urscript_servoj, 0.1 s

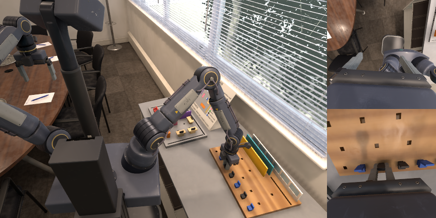R joints 56 38 -43 104 48 33 -44, 79 -594 39, 0 0 -100, -99 -15 0, 20. L joints -35 -13 -12 90 -22 110 17, 277 270 514, 0 0 -100, 0 -100 0, 110. Torso joints 544. Base. Camera -568 -225 958, 79 -5 -62, -8 -100 -2
servoj([0.9765, 0.6696, -0.7425, 1.8228, 0.8417, 0.5718, -0.7751]) # right
rq_move(210) # right
servoj([-0.6041, -0.2318, -0.2027, 1.5653, -0.3921, 1.9242, 0.2953]) # left
rq_move(0) # left
set_torso([0.544])
set_base([0.000, 0.000, 0.0000])

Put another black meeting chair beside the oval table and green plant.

servoj([0.9628, 0.6750, -0.7627, 1.8233, 0.8591, 0.5814, -0.7873]) # right
rq_move(255) # right
servoj([-0.6043, -0.2309, -0.2024, 1.5624, -0.3920, 1.9262, 0.2950]) # left
